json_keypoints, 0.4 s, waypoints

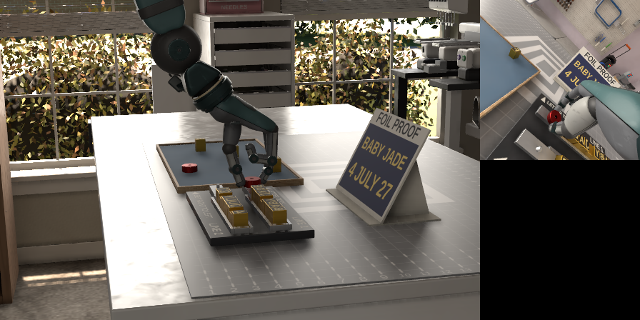R 78 -604 48, 0 0 -100, 0 -100 0, 11, tips 11 28 125, 19 64 125, 7 44 70. Base. Camera -1124 -363 348, 96 -18 -22, -19 -98 -2
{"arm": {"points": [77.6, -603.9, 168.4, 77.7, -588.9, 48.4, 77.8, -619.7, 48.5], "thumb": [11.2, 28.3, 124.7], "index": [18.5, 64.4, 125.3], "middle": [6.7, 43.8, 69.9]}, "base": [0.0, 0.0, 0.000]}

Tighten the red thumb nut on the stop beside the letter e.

{"arm": {"points": [77.5, -603.7, 168.9, 77.4, -585.4, 48.9, 77.5, -622.6, 49.0], "thumb": [16.7, 23.6, 124.0], "index": [14.0, 70.5, 124.3], "middle": [6.6, 43.8, 70.0]}}
